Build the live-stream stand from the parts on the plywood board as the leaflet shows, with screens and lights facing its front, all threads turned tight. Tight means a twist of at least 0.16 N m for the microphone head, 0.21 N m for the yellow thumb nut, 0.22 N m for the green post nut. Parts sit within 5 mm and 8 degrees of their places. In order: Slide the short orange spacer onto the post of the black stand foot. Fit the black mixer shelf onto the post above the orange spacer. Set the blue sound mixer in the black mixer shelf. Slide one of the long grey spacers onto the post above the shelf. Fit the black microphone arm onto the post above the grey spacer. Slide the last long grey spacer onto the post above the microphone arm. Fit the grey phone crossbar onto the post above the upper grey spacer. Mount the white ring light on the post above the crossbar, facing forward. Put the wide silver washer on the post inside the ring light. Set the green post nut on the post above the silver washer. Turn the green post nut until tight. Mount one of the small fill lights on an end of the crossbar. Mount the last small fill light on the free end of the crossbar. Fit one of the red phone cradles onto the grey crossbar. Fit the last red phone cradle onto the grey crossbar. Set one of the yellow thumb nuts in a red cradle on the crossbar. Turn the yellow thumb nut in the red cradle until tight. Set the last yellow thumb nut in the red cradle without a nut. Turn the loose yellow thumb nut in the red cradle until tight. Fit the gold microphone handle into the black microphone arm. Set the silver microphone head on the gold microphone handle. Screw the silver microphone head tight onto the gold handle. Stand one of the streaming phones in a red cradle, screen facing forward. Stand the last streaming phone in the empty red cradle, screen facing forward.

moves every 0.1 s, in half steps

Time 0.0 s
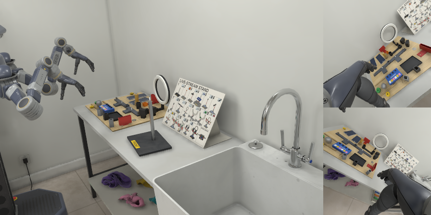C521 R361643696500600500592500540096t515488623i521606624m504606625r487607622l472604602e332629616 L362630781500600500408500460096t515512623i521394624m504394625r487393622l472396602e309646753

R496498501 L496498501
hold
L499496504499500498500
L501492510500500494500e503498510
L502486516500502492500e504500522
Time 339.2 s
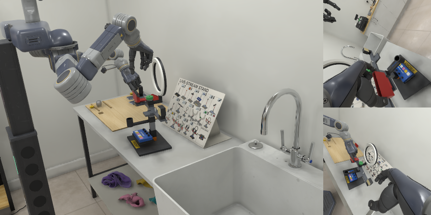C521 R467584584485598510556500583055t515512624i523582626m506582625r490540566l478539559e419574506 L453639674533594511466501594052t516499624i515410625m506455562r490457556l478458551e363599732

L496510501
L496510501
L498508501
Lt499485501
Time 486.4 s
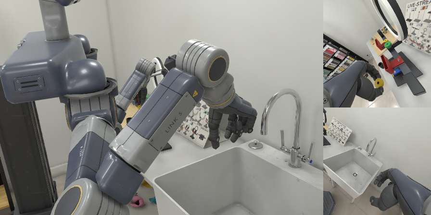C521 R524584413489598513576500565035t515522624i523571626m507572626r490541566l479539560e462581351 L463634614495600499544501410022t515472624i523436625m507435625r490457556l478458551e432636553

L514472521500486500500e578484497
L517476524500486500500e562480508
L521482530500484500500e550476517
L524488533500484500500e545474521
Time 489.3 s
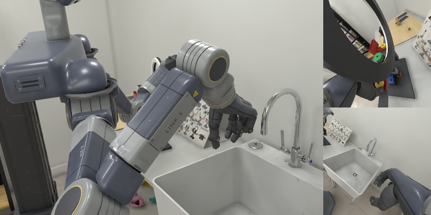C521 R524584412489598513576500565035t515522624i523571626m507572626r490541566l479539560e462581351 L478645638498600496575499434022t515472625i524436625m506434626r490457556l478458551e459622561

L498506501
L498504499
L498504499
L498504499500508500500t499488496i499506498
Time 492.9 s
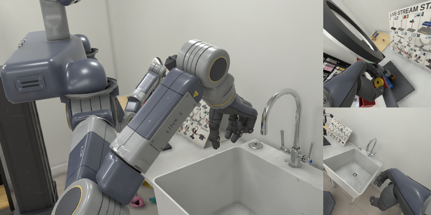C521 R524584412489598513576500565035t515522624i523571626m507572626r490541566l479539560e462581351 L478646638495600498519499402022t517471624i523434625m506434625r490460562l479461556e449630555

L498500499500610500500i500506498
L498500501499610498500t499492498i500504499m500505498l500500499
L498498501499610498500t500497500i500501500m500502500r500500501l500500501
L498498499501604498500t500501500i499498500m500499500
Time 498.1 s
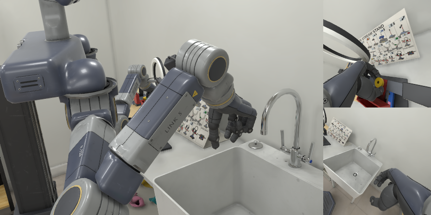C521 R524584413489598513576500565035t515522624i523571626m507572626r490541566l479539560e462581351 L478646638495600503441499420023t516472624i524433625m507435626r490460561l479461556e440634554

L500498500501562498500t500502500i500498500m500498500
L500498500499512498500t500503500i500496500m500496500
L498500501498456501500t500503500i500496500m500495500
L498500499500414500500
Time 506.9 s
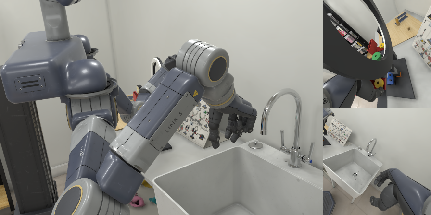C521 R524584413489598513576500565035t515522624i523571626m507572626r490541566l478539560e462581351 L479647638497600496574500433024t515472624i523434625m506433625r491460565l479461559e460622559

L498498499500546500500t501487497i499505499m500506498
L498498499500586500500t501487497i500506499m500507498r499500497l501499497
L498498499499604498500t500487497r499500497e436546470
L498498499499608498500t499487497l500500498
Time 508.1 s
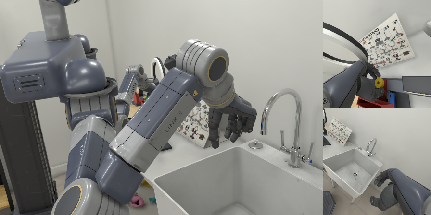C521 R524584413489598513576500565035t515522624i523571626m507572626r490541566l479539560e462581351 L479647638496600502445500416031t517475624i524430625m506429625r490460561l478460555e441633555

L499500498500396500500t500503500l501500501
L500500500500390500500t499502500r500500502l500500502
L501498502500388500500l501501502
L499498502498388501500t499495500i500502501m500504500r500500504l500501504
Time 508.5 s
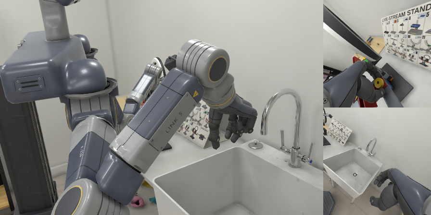C521 R524584412489598513576500565035t515522624i523571626m507572626r490541566l479539560e462581351 L479647638496600498524499403034t516477624i524429625m506428625r490460563l479461557e449632553

L496500501499390502500i500503501m500505500e558454538
L496498501501398502500t499495500i500504500m500505500
L498496501501436502500t499500500m500502500
L498498501501478502500t501495498m500501499l501500499
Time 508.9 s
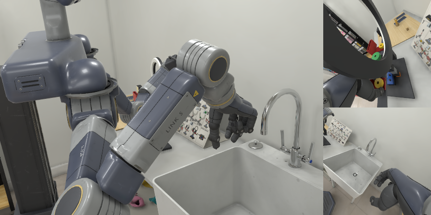C521 R524584413489598513576500565035t515522624i523571626m507572626r490541566l479539560e462581351 L479647638497600496574500433026t514474625i524433625m506433625r490460566l478461560e459622560

L496500499t501491497i499503499m500503498r500500497l501499498
L496498499500510500500t502485496i499506499m500505498l501500497
L498498499500546500500t501489498i499504499m500504499r500500497
L498498501500584500500t501488497i500504499r500500497l501500497
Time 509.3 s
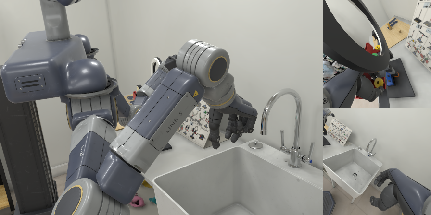C521 R524584413489598513576500565035t515522624i523571626m507572626r490541566l479539560e462581351 L479647638496600497556500417022t516471624i523434625m506434625r490460563l479461557e457625558

L496498499500604500500t500488497m500505499r500500497
L496498499499610498500l500500498
L498500501499610498500t499487497i499506499m500506498r500500497l500500498
L498500501502610499500t499490498i499505499m500505499
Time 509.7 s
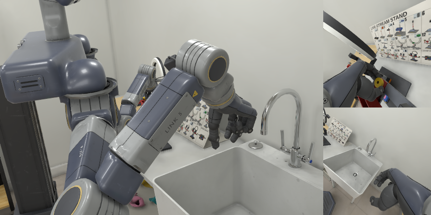C521 R524584412489598513576500565035t515522624i523571626m507572626r490541566l479539560e462581351 L479647638495600500478499403022t516471624i524435625m507434625r490460560l479461554e445633552

L498498501501610498500t500497500i500501500m500501500r500499500l501500500
L498498501499602498500t500501500i500499500m500499500r500500502l501500501
L498498501499564498500t500502500i500497500m500497500
L498498501499524498500t500503499i500496500m500496500l500500501
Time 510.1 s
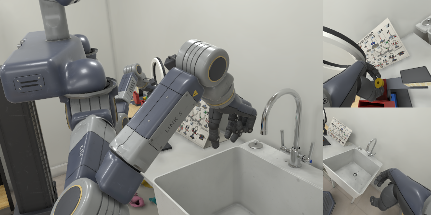C521 R524584413489598513576500565035t515522624i523571626m507572626r490541566l479539560e462581351 L479647638496600503427500432026t517474625i524433625m507432625r491460561l479461555e440633556

Li500496500m500496500
Lt499502499i500498500
L498500501500492500500
L498502501500454500500
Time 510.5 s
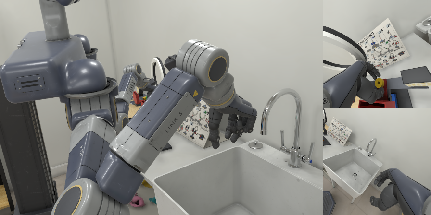C521 R524584413489598513576500565035t515522624i523571626m507572626r490541566l479539560e462581351 L478647638496600503431499427032t516476624i524430625m507429625r491460561l479461555e441632556

L500502500500412500500
L500500500500394500500t500501501i500499500r500500502l500500502
L500498500500390500500t499502501r500500503
L500498500500388500500m500499500r500499503
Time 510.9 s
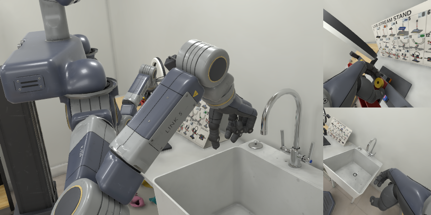C521 R524584412489598513576500565035t515522624i523571626m507572626r490541566l478539560e462581351 L479647638496600499504499400034t516478624i524429625m507429625r491460563l479461557e446633552

L498498501501388502500t499497500i500504500m500504500r499500503l500500503e553468525
L497498503501390502500t500495500
L497498503501398502500t500495500i500504500m500505500
L498498501501436502500t500496500i500504500m500504500r500500501
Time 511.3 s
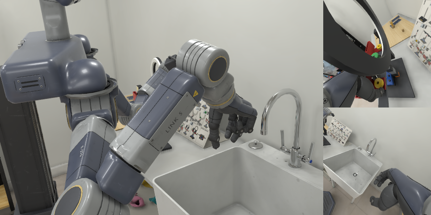C521 R524584413489598513576500565035t515522624i523571626m507572626r490541566l479539560e462581351 L479647638497600497572500431026t515474625i524433625m507433625r490460566l478461559e458624558

Lt500497499i500501500m500501500
Lt501493498i500502499m500502499r500499498l500500498
L498498499500510500500r500500497l501500497
L498500499500548500500
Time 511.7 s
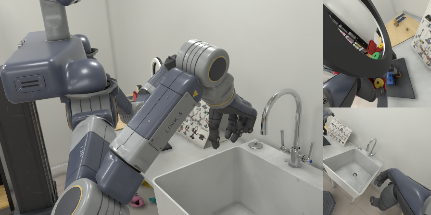C521 R524584413489598513576500565035t515522624i523571626m507572626r490541566l479539560e462581350 L479647638497600497569500428024t516473624i524435625m507434625r490460564l479461557e459623559

L498500499499586498500t500493499i499502500m499503499r500500497l501499497
L496498499499604498500t500492498i499503500r500500497
L496498499500608500500t499491498m500504499l501499498
L498500501500610500500t499489497i499505499m500504498r500500497l500500498
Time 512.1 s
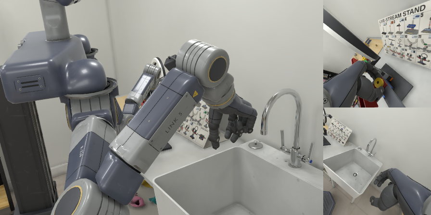C521 R524584412489598513576500565035t515522624i523571626m507572626r490541566l479539560e462581350 L479647638495600499498499400023t516472624i523434625m506434625r490460561l479460555e448632552

L498500501500610500500t499492498i500504499m500504499
L496498501501610498500t500497500i500501500m500501500r500499500l500500501
L496498501501602498500t500501500i500499500m500499500r500500502
L496498501499562498500t500502500i500497500m500497500
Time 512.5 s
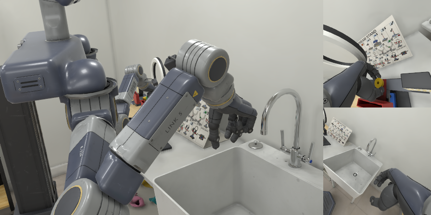C521 R524584413489598513576500565035t515522624i523571626m507572626r490541566l479539560e462581351 L478647638496600504430500429025t517474624i523434625m506434625r490460561l479460555e441633555

L499498502499512498500t500503500i500496500m500496500
L498500501499456498500t499503500i500496500m500496500
L499500498498414501500
L499498498500396500500
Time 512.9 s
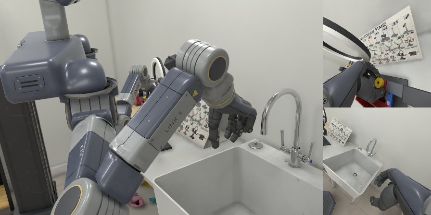C521 R524584413489598513576500565035t515522624i523571626m507572626r490541566l479539560e462581351 L478647638495600501463499407032t516477624i523430625m506430625r490460561l479460555e443634553

L500498500500390500500t499501500i500499500m500499500r500500502l500500502
L499500502500390500500i500499500l500501503e543480513
L499500502501388502500t499495500i500504500m500503500r500500504l500501504
L497500503501388502500m500504500
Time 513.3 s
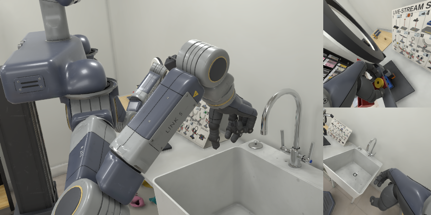C521 R524584413489598513576500565035t515522624i523571626m507572626r490541566l479539560e462581351 L479647638496600497544499410030t516475624i523431625m506430625r490460565l478461559e452630554

L498498501501396502500
L498496499501436502500t499500500i500504500m500504500
Lt501496499i500501500m501500500
L496500501t501491498i500502499m500502499r500499498l501500498
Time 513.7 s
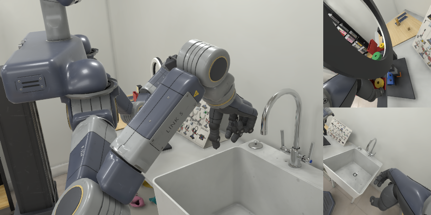C521 R524584413489598513576500565035t515522624i523571626m507572626r490541566l479539560e462581350 L479647638497600497574500433025t514474624i524434625m506433625r490460566l478461559e460622559

L496500501500510500500t502487497i499504499m500503499r500500497
L498500501500546500500l501499497
L498500501499584498500t502487497i499505499m500503499r500500497
L498498501499604498500r500500497l501500498
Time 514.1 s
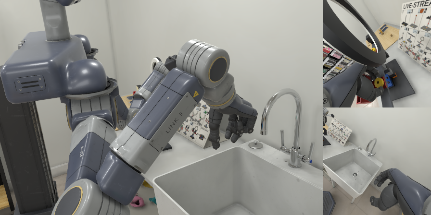C521 R524584412489598513576500565035t515522624i523571626m507572626r490541566l479539560e462581350 L479647638496600497539499408023t515472624i523434625m506434624r490460562l479460556e455628555

L496500501500610500500t501486496i500508498m500505498l500500498
L498500501500610500500t500486496r500500497l500500498
L498498501500610500500t500490497i500506498m500504499
L498498501501610498500t500497500i499502500m500501500r500499500l501500500
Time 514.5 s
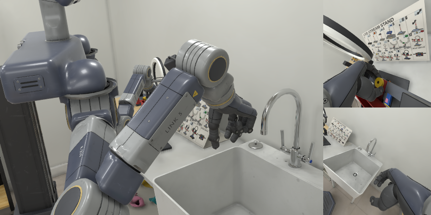C521 R524584413489598513576500565035t515522624i523571626m507572626r490541566l479539560e462581351 L478647638494600501458499409022t516472624i524434625m506435624r490460559l479460554e444634552

L498498501501602498500t500501500i499499500m500499500r500500502l500500501
L498498501501564498500t500502500i499497500m500497500
L498498501499524498500t500503500i500496500m500496500l500500501
Lt500503500i500495500m500496500
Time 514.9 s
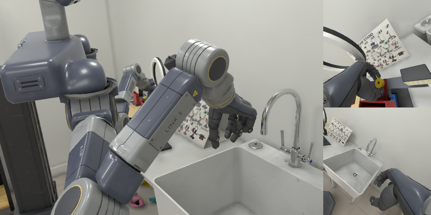C521 R524584413489598513576500565035t515522624i523571626m507572626r490541566l479539560e462581351 L479647638496600504426500433029t516475625i523431625m506432624r491460561l479460555e441633556

Li500497500
Lt500502500
L498500499m500499500
Lm500499500
L497502497
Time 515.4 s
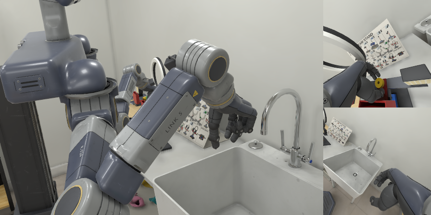C521 R524584413489598513576500565035t515522624i523571626m507572626r490541566l479539560e462581351 L478647638497600504426500432033t516477625i523429625m506430624r491460561l479460555e441632556

hold
Lr500500502l500500502
L498498501t499501500m500499501
hold
L498500501500474500500i501499500r500500502l500500502
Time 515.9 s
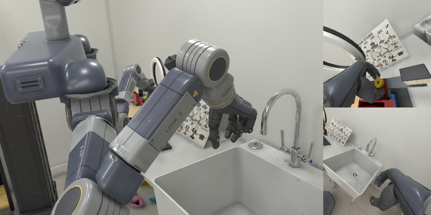C521 R524584413489598513576500565035t515522624i523571626m507572626r490541566l479539560e462581351 L478647638497600504426500432034t515478625i523429625m506429625r491460563l479460557e441633556

L498500501498430501500
L500500500500402500500r500500502
L500498500502392499500e525498487
L500498500501390502500l500501501
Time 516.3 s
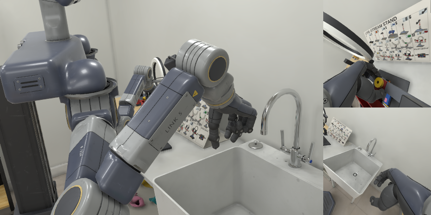C521 R524584412489598513576500565035t515522624i523571626m507572626r490541566l479539560e462581351 L479647638496600500483499402035t515478625i524428625m506428625r491460565l478460559e445634552

L499498502501390502500
L499498502501390502500t500494500i500505500m500505500
L496500501500388500500
L498498501501414502500m500505500
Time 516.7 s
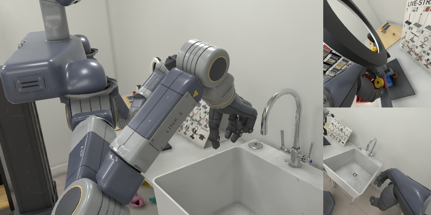C521 R524584413489598513576500565035t515522624i523571626m507572626r490541566l479539560e462581351 L478647638497600497562499421028t515474625i524431625m506432625r491460565l478461560e457626557

L498496499501460502500t500499500m500501500
L496498499500492500500t501496499m500501499l501500499
Lt501491497i499503499m500504498r499500498l501499498
L496500499500526500500t501493498m500503499r500500497l501499497
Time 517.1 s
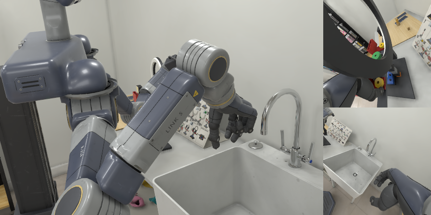C521 R524584412489598513576500565035t515522624i523571626m507572626r490541566l479539560e462581350 L479647638497600497574500433024t515472624i524433625m506434625r490460565l479461559e460623559

L498500501500568500500i499502500
L498498501500598500500t500493499i500502500r500500497l500500498
L498498499500608500500t500492498i500503499m500502499r500500497l500500498
L498500499499610498500t500490498i500504499m500503499l500500498
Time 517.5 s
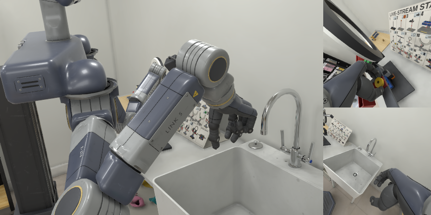C521 R524584412489598513576500565035t515522624i523571626m507572626r490541566l479539560e462581350 L478647638495600499519500402023t516471624i523433625m506435625r490460561l479460556e450631552

L498500501499610498500t499490497i499505498m500504498r500500497l501499498
L498498501500610500500t500495499i500503500m500502500r500500499l500500499
L499498498500610500500t500501500i500500501m500500501r500500501l500500501
L499498498499584498500t500502500i500498500m500498500e477492531
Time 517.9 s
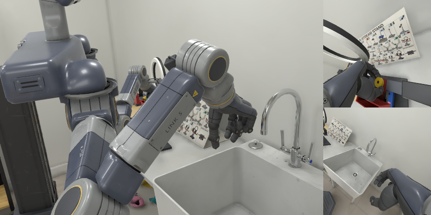C521 R524584413489598513576500565035t515522624i523571626m507572626r490541566l479539560e462581351 L478647638495600503440499420023t516472624i524432626m506434625r491460560l479460554e442633554

L500498500499538498500t500503500i500497500m500497500
L498500501499484498500t500504500i500496500m500496500
L499500498499432498500i500497500
L499500498500402500500t500503500i500499500m500498500
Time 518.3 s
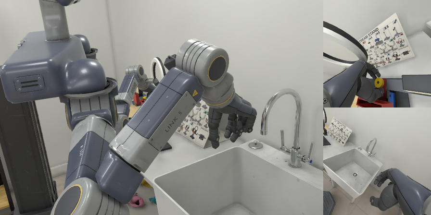C521 R524584413489598513576500565035t515522624i523571626m507572626r490541566l479539560e462581351 L479647638496600502445499416031t516476624i524429626m506431625r490460561l479460555e442634554

L498498499501392502500m500498500r500500502l500500502
L498498501500390500500
L499498502500388500500t499501500
L497500503501388502500t499496500i500505500m500505500r500500504l500501503
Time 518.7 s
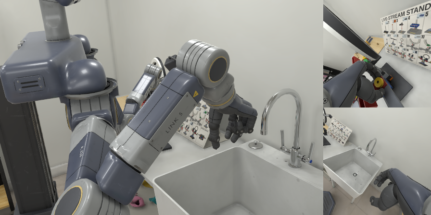C521 R524584412489598513576500565035t515522624i523571626m507572626r490541566l479539560e462581351 L479647638496600498524499403034t516477624i524429625m506429625r491460563l478460557e451631553

L497498503501388502500
L496496501501414502500t500496500i500505500
L498496499501460502500t500496500i500503500m500503500
Lt500499500m500501500
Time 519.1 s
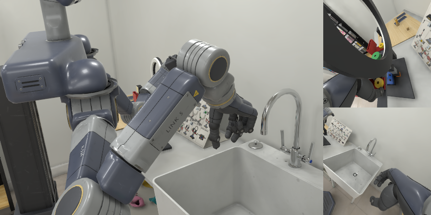C521 R524584413489598513576500565035t515522624i523571626m507572626r490541566l478539560e462581351 L479647638497600497575500433025t515474624i524433626m506433625r491460566l478461560e461622559

L496498499500502500500t501495499i499503499m500503499r500499498l501499498
L498500499500526500500t501491498i499505498m500504498r500500497
L498500499500568500500l501499497
L498500499500598500500t500491498i500506499m500505499r500500497
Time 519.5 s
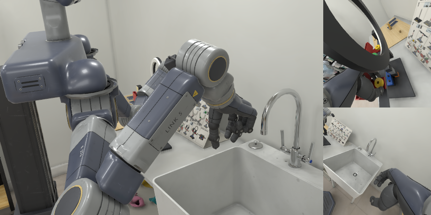C521 R524584413489598513576500565035t515522624i523571626m507572626r490541566l479539560e462581351 L479647638496600497556500417023t516472624i523434625m506435625r491460564l479460558e457626556

L498498499500608500500t500491498i500507499r500500497l500500498
L498498499500610500500t500489497l500500498
L498500499499610498500t500488497i499508498m500506498r499500497l500500498
L498500499499610498500t500494499i499504499m500503499r500500499l500500499e458508512
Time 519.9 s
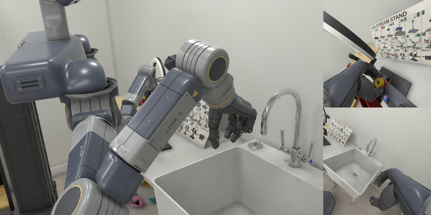C521 R524584413489598513576500565035t515522624i523571626m507572626r490541566l479539560e462581351 L478647638495600500477499403022t516471624i524434626m506435625r490460561l479460555e445633551

L499500498499610498500t500501500i499500500m500500499r500500501l500500501
L498498499501586498500t500502500i500498500m500498500
L498498499501542498500t500503500i500497500m500497500
Lt500504500i500496500m500496500
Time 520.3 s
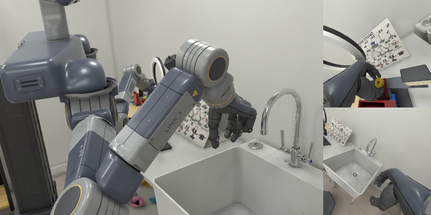C521 R524584413489598513576500565035t515522624i523571626m507572626r490541566l479539560e462581351 L478647638496600504426500432026t516474624i524432626m506433625r491460562l479460556e441633556

Lt500504500i500496500m500494500r500500501l500500501
Lm500496500r500500502l500500502
Lt499502500
L498500501500474500500r500500502l500500502
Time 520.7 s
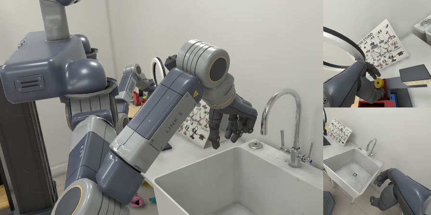C521 R524584412489598513576500565035t515522624i523571626m507572626r490541566l479539560e462581351 L479647638497600504426500433034t516478624i524428626m506428625r491460563l478460558e441633556

L498502501498430501500r500500502
L500500500498400501500
L500498500500392500500r500500502l500501501
L498498501502390501500
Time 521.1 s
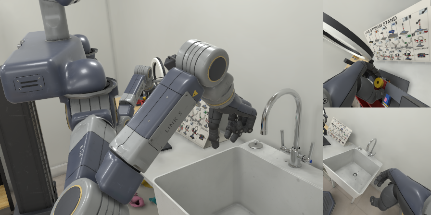C521 R524584413489598513576500565035t515522624i523571626m507572626r490541566l479539560e462581351 L479647638496600500483499402035t515478624i524428626m506428625r491460565l478460559e445633552

L498500501502388501500l501501501
L499498502501388502500t500495500i500506500m500505500
L497498503501390502500
L496498501501416502500i500507500m500505500
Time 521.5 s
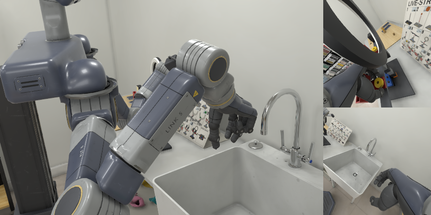C521 R524584413489598513576500565035t515522624i523571626m507572626r490541566l479539560e462581351 L479648638497600497562500421028t515475624i524432626m506432625r491460566l479461560e458625556

L498498499500460500500t500496500m500504500
L498498499500492500500t500498499i499503499m500501499r499500499
Lt501494498i499504498m500503498r500500498l500500498
L497498497498526501500t501492498i499505498m500504498r500500497
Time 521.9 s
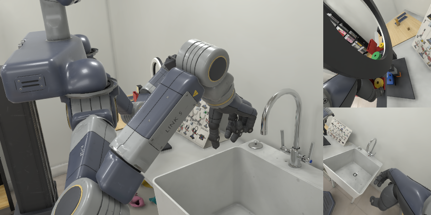C521 R524584413489598513576500565035t515522624i523571626m507572626r490541566l479539560e462581351 L479647638497600497574500433024t515473624i524434626m506433625r490460566l479461559e461622558

L498498499498568501500t501494499i499504499m500502499r500500497l501500497
L498498499500598500500t500494499i499506499m500503500r500500497
L497498497501608498500t499492498m500503499r500500497l501499497
L498498499501610498500t499491498i499507498m500504499r500500497
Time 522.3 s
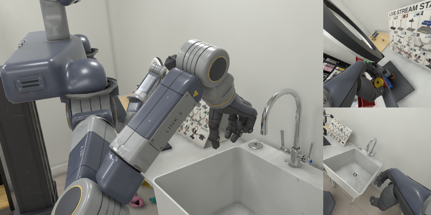C521 R524584413489598513576500565035t515522624i523571626m507572626r490541566l479539560e462581351 L479647638495600498519499402023t516472624i524434626m506434625r490460562l480461556e450631552

L498498499500610500500t499490497m500505498r500500497l500500498e449520497
L498498499500610500500t500495499i499504499m500502499r500500499
L498498499499610498500t501500500i500499500m500500501r500500502l500500501
L498496499501584498500t500502500i500498500m500498500r500500502l500500502
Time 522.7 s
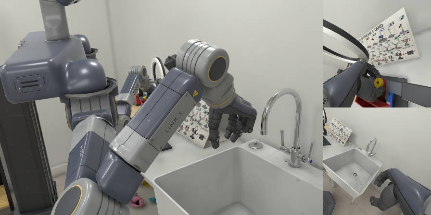C521 R524584413489598513576500565035t515522624i523571626m507572626r490541566l479539560e462581351 L478648638495600502439499420023t516472624i524434626m505434625r491461560l479461555e442633554

Lt500503500i500497500m500497500
L500498500499482498500t499504500i500496500m500496500
L500500500498432499500
L498500499498404501500i500496500m500497500r500500502l500500501
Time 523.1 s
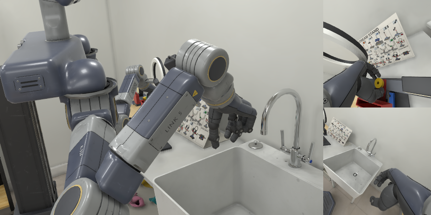C521 R524584413489598513576500565035t515522624i523571626m507572626r490541566l479539560e462581351 L479647638496600502446499416031t516476624i524430626m506430625r491460562l479461556e442634553

L498500501500394500500i500498500l500500502
L498500501502390501500t499501500m501499500
L499498502501388502500t499501500r500500502l500500502
L499498502501388502500t499496500i500506500m501504500r499499502l500500502
